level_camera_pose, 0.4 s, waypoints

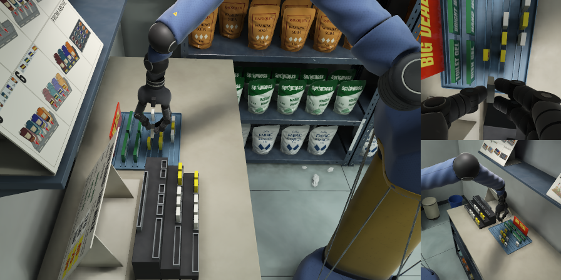R -166 869 955, -10 99 -3, 99 10 1, 8, tips 0 -16 176, 15 14 178, -15 14 178. Base. Camera 1037, 3 70 71, 100 -5 0
R459717489490599497599510501008t500500500i500500500m500500500 B500500500

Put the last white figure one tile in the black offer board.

R465709454482598493598518500000t500507497i500495498m500494498
